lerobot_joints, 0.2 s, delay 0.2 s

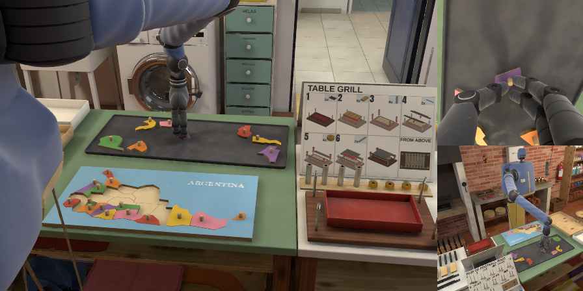R joints 84 28 -119 64 -60 10 -54, 905 -311 837, -4 0 -100, -100 -6 4, 3, tips 0 -14 177, 15 15 178, -15 9 178. Torso joints 875. Base. Camera -636 -547 1670, 86 5 -50, 5 -100 -2
{"j1.pos": 84.3, "j2.pos": 28.4, "j3.pos": -119.2, "j4.pos": 64.0, "j5.pos": -60.3, "j6.pos": 9.9, "j7.pos": -54.2, "grip.pos": 2, "thumb_x.pos": 0.0, "thumb_y.pos": -14.0, "thumb_z.pos": 176.9, "index_x.pos": 15.2, "index_y.pos": 14.7, "index_z.pos": 178.2, "middle_x.pos": -15.2, "middle_y.pos": 8.8, "middle_z.pos": 178.0, "t1.pos": 874.6, "forward.pos": 0.0, "left.pos": 0.0, "turn_left.pos": 0.0}

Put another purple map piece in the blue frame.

{"j1.pos": 85.1, "j2.pos": 28.8, "j3.pos": -119.0, "j4.pos": 65.0, "j5.pos": -60.9, "j6.pos": 9.9, "j7.pos": -54.0, "grip.pos": 0, "thumb_x.pos": 0.0, "thumb_y.pos": -9.1, "thumb_z.pos": 175.0, "index_x.pos": 15.2, "index_y.pos": 8.6, "index_z.pos": 177.3, "middle_x.pos": -15.2, "middle_y.pos": 9.0, "middle_z.pos": 177.5, "t1.pos": 874.6, "forward.pos": 0.0, "left.pos": 0.0, "turn_left.pos": 0.0}
